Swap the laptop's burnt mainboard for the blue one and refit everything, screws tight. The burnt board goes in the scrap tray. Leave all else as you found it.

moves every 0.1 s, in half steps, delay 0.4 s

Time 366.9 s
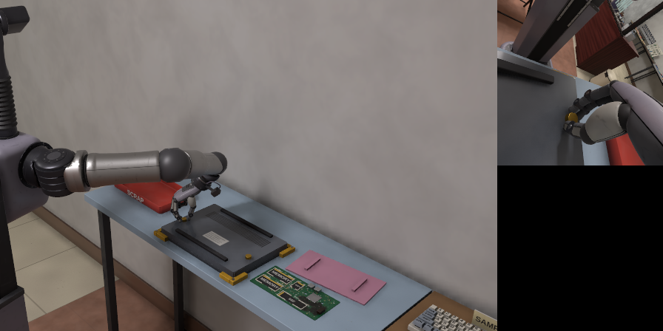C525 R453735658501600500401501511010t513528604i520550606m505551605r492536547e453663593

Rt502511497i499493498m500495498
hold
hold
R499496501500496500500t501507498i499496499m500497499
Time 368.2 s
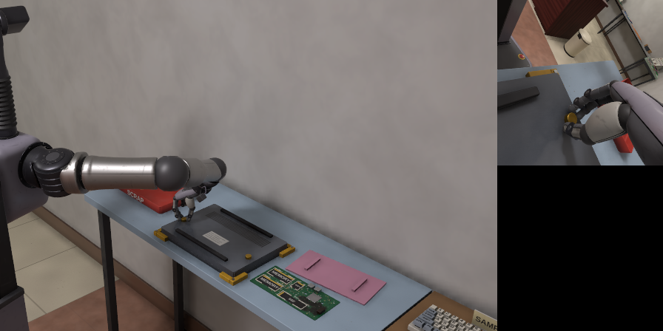C525 R454735658500600500402500519016t513525604i521553605m505554605r492536547e453663596

R497498500500356500500r500500503
R497496500500356500500
R497496500500356500500e491478517
R496496501499356499500
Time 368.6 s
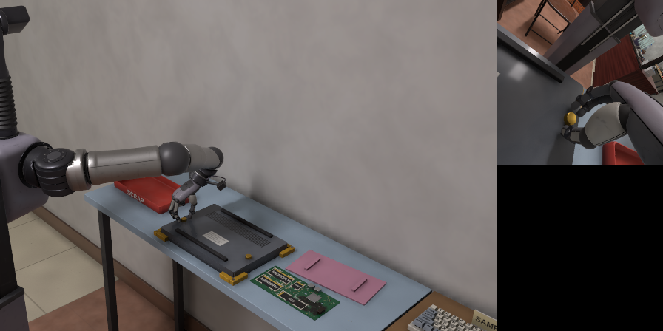C525 R453735659500600500420500440025t512521604i520558605m505558605r492534553e450662612

R496498499500356500500
R497498500500356500500
R497498500500356500500
R497498500500356500500
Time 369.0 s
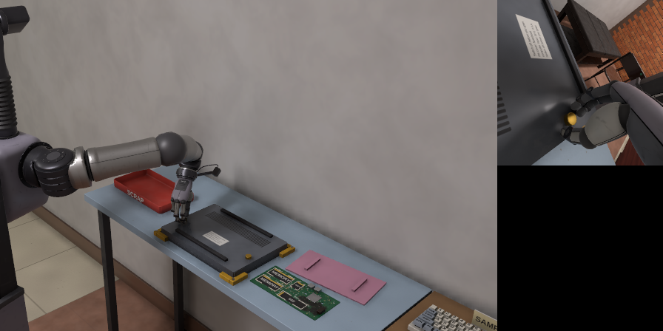C525 R453735659500600500490500400025t512520604i520558605m505558605r492534555e448658617

R496498499500356500500e515484424
R496498499500356500500
R496498499500356500500
R497498500500356500500
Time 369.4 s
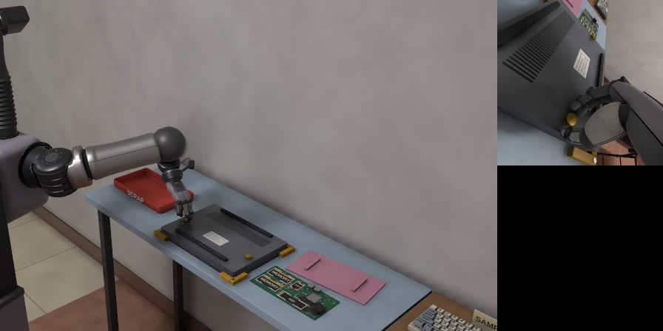C525 R453735659500600500567500426025t512520604i520558605m505558605r492534555e449653611

R497500500500356500500e501536353
R497502500500358500500
R497502500501366499500
R497502500501376499500
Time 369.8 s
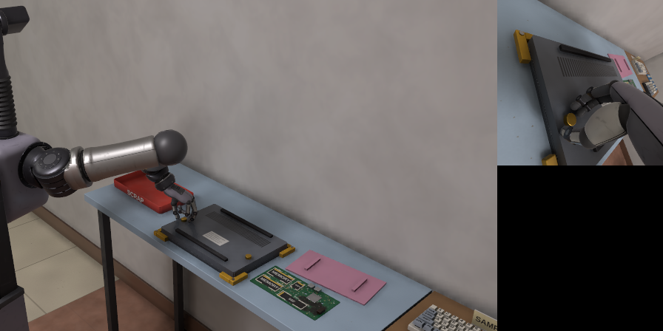C525 R453735658499600500600501499025t512520604i520558605m505558605r492534555e452652594

R499500501503400500500
R500500503503436500500
hold
R499500501501490499500
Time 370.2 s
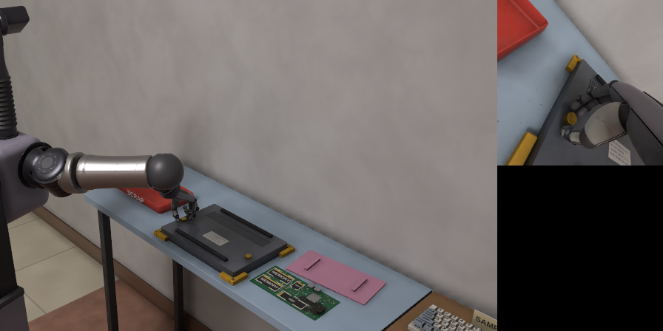C525 R453735658499600499571502571025t512520604i520558605m505558605r492534555e450662572

hold
hold
R499498501499502499500t500503500i500497500m501496500
R499498501499506499500t500505500i500496500m501495500
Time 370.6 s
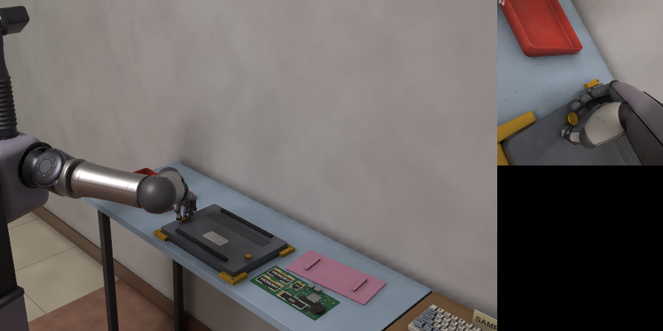C525 R453735658499600500541501591025t512520604i520558605m505558605r492534555e448667566

R497498503499508499500i500495500m500495500
R497498500500508500500t500504500i500495500m500494500
R497498500500508500500t500504500i500495500m500494500
R497500500500516500500t500504500i500495500m500499500
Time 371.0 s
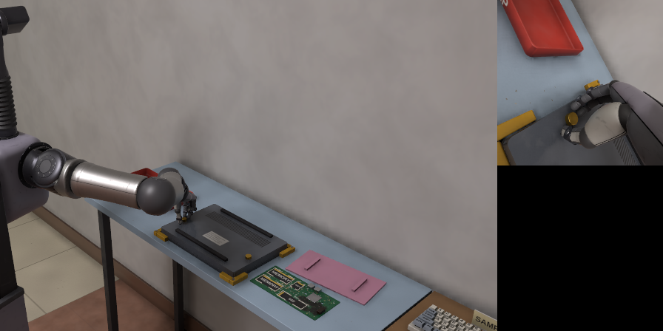C525 R453735658500600500541500591022t513522604i520557605m505556605r492534555e448666566

R497500500500546500500t500502500i500499500
R497500500499582499500t501505498i499497499m499494497
R499500501500612500500t501511496i499494498m499490496r500500498
R499500501501630499500t502515495i498491497m499488495e519440633
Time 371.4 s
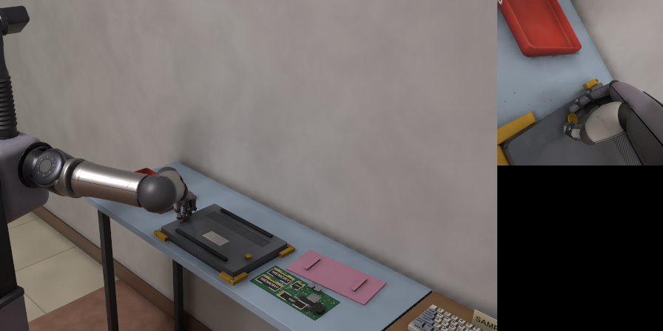C525 R453735658500600500545500589013t513526605i520551606m506552606r492534555e448666567

R497498503501640499500r500500497
R497498503500644497500t501515495i498491497
R497498503500644497500r500500498
R499498501500644497500r500500498e489506612
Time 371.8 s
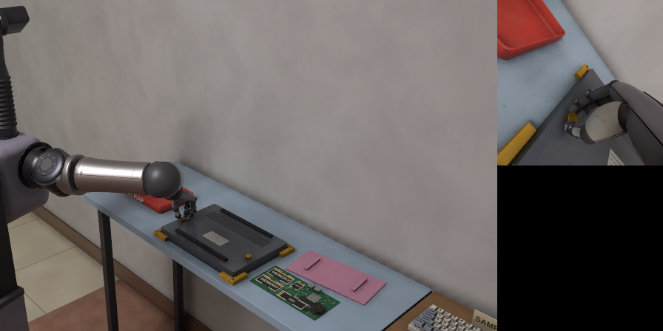C525 R453735658499600499580501560010t513528604i520551606m505551606r492534554e451656581

R497498500500642497500i499492497r500500498
R497498500501642499500
R497498500500642500500r500500498
R497498500500642500500
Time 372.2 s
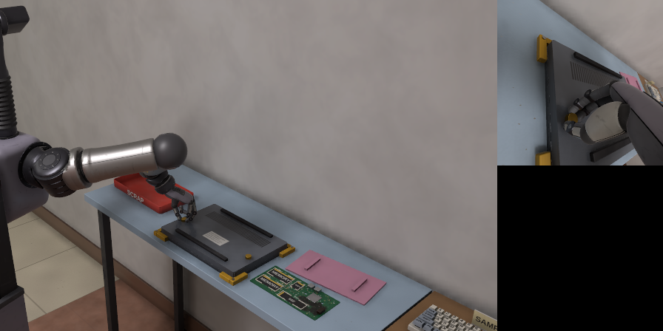C525 R453735659500600499598500483009t513528604i520550605m504550605r492534551e451652604

R497498500500642500500
R496498501499642499500r500501499
R497498500500642500500
R497498500500642500500
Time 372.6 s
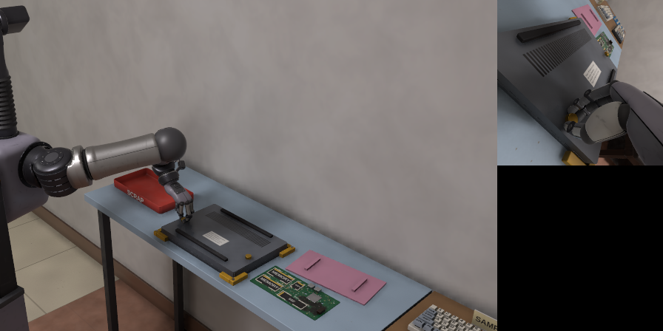C525 R453735659500600500555500416009t512528604i520549605m504550606r492534549e449656615

R497498500501644499500
R497498500500644500500m501491496r500501499
R497498500500644500500e520522432
R497498500500642500500t501512496i498494498m500493497
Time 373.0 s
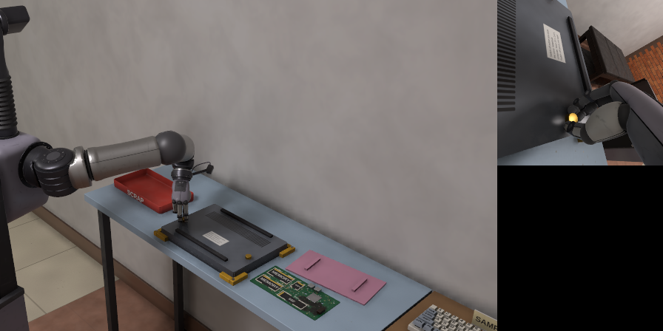C525 R453735659500600500476500403009t512528604i520550605m504550605r492535548e449660616

R497498500500642500500t501511497m499494498
R497498500500642500500
R497498500500642500500i499494498
R497498500500642500500
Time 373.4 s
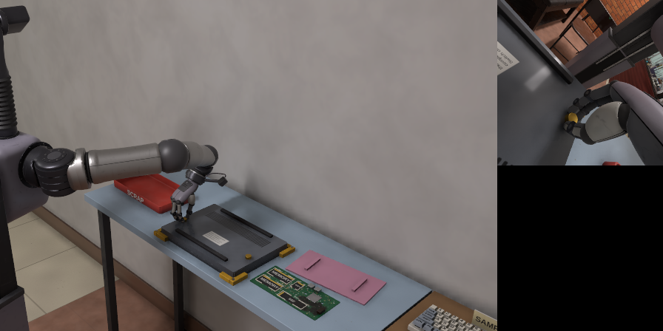C525 R453735658500600500412500452010t512528604i520550605m506550606r492536547e452664606

R499498501501610501500
R499498501501566501500t501512496
Rm500493497
R499498501500508500500t502511496
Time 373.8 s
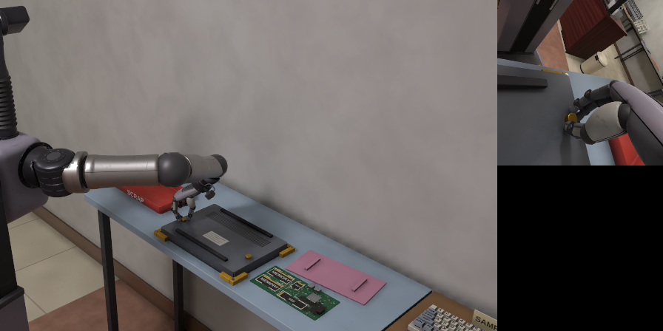C525 R453735658501600500405501531010t512527604i520550605m505550606r492536547e453664587

hold
hold
hold
R499496501500496500500t501507498i499496499m500496498
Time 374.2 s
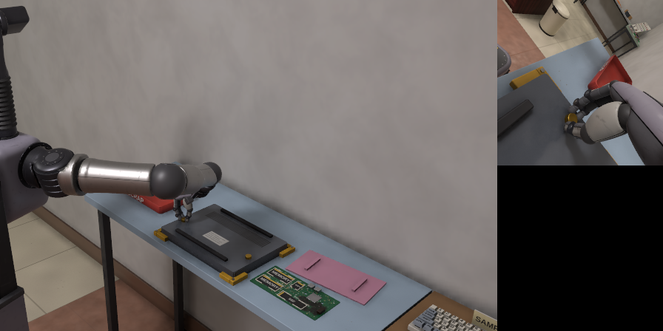C525 R453735658500600500424500564010t512528604i520550605m505550606r492536547e452665580

R499496501500488500500t500502500i500499500m500499500
R499494501500450500500t500499500i500501500m500501500
R499494501499406499500t500498500i500502500m500502500
R497496503499374499500t500497500i500503500m500503500e508500610
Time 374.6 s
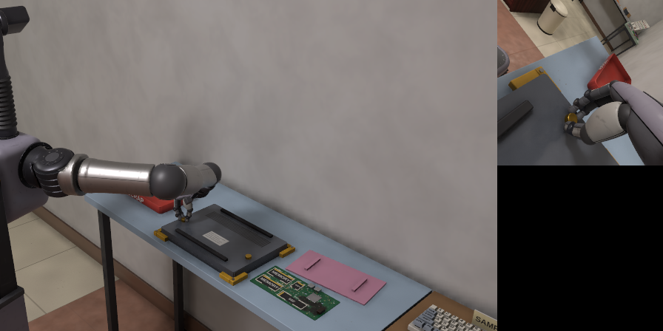C525 R453735658500600500424500565010t512527604i520550605m505550606r492536547e452665580

R497496503499360501500t500495500i500506500m500507500r500500501
R497498503499356501500m500506499r500499504
R496498501499356501500
R496498501499356501500r500499505
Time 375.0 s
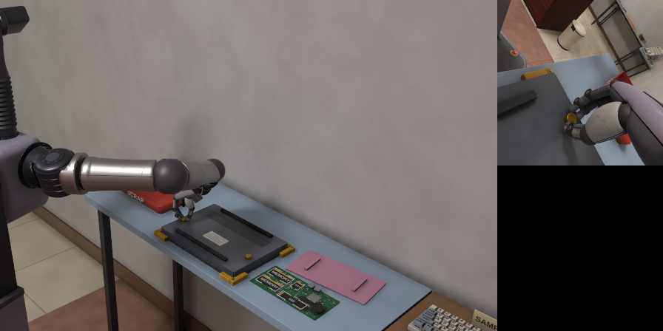C525 R453735658501600500404501528015t512525604i520552606m505553606r492536547e453664591

R497498500499356501500r500499504
R497496500500356500500t500499500r500499504
R497496500500356500500
R497498500499356499500m500499500
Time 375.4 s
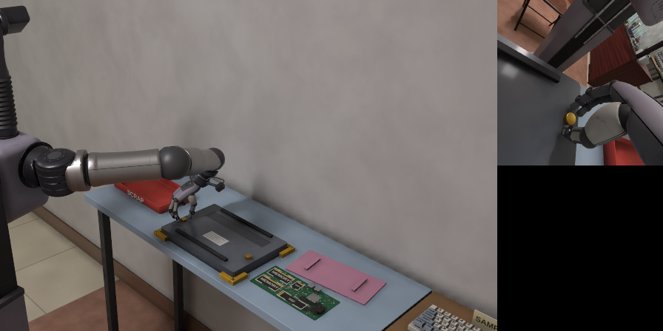C525 R453735659500600500414500449024t512521604i520557606m505559605r492535551e451664608

R497498500499356499500
R497498500499356499500
R497498500499356501500
R497498500499356501500e510480456
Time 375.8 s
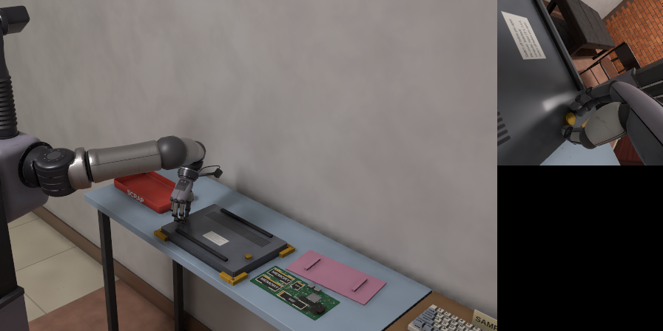C525 R453734659500600500480500402025t512521604i520558606m505559605r492534555e449660616

R496498499499356501500
R496498499500356500500
R496498499500356500500
R497498500500356500500
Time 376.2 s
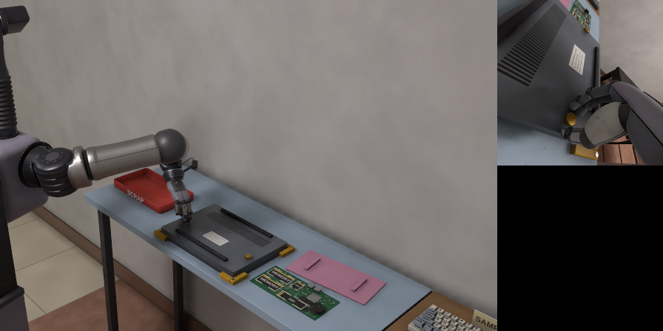C525 R453735659500600500559500419025t512521604i520558606m505558605r492534555e449656613

R497498500500356500500
R497500500500356500500
R496500499500356500500e487556347
R496502499501362499500
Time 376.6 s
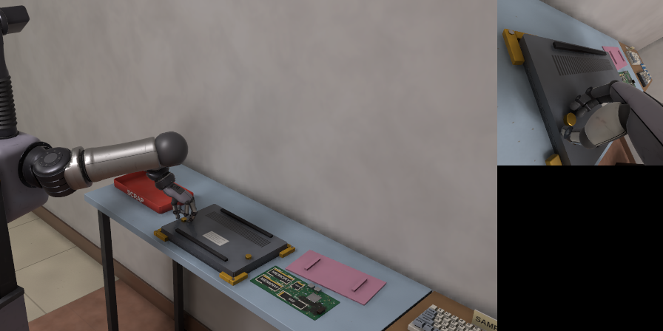C525 R453735658500600500599500489025t512521604i520558606m505558605r492534555e452654599

R499502499501370499500
R499500501503400497500
R500498503503440497500e488524465
R499498504501474499500
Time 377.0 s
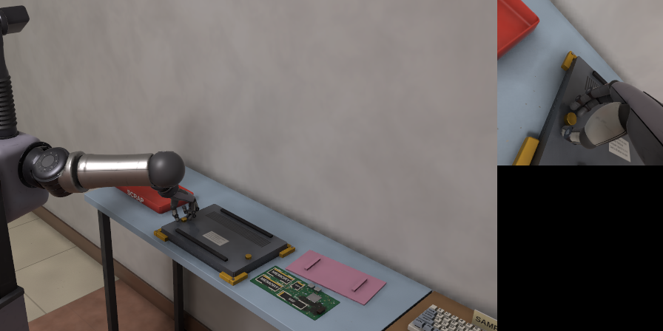C525 R453735658499600499576502565025t512521604i520558606m505558605r492534555e451660575

hold
hold
hold
R500500500500502500500t500505500i499494500m500495500
